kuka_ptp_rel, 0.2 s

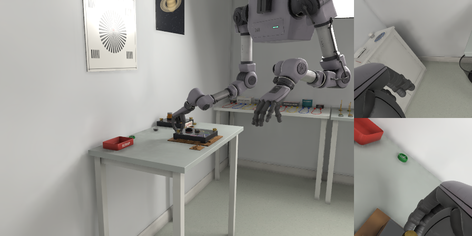R joints -11 1 85 -34 -54 69, 375 -356 58, 0 0 -100, 61 -79 0, 15, tips 15 31 124, 22 60 125, 5 61 125, -12 43 56, -28 40 51. L joints -30 3 133 1 -66 3, 310 280 215, 0 0 -100, -100 0 0, 96, tips 15 12 123, 26 -105 124, 5 -107 125, -16 -106 122, -40 -102 103. Torso joints 677. Base. Camera 1091 1107 434, -43 -88 -19, -90 44 0

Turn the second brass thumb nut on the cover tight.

R: PTP_REL {A1 6.55, A2 -2.43, A3 -6.57, A4 -4.06, A5 -15.12, A6 20.79}
R: GRIP(0.5)
L: PTP_REL {A1 -0.04, A2 -0.05, A3 0.01, A4 -0.02, A5 0.01, A6 -0.03}
